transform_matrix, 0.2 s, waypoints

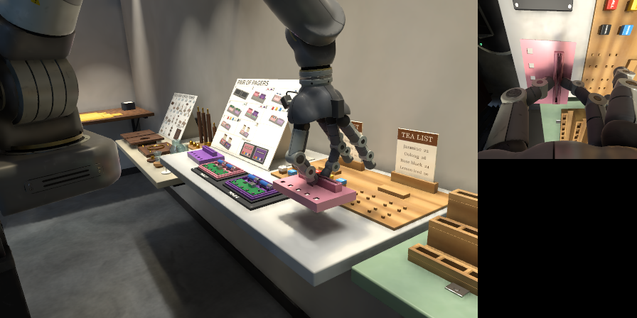R 471 -299 101, 4 -1 -100, 97 -23 4, 10, tips 0 -18 175, 30 108 170, 0 16 177, -30 109 169. Base. Camera -45 -681 327, 61 74 -29, 76 -65 -7
matrix: 0.233 0.972 0.037 0.471 0.972 -0.233 -0.007 -0.299 0.001 0.037 -0.999 0.101; gripper: 0.010; thumb: 0.000 -0.018 0.175; index: 0.030 0.108 0.170; middle: 0.000 0.016 0.177; ring: -0.030 0.109 0.169
base: 0.000 0.000 0.000

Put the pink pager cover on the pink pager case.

matrix: 0.232 0.972 0.032 0.479 0.973 -0.232 -0.004 -0.261 0.004 0.032 -0.999 0.126; gripper: 0.000; thumb: 0.000 0.005 0.164; index: 0.030 0.105 0.172; middle: 0.000 -0.017 0.159; ring: -0.030 0.101 0.174
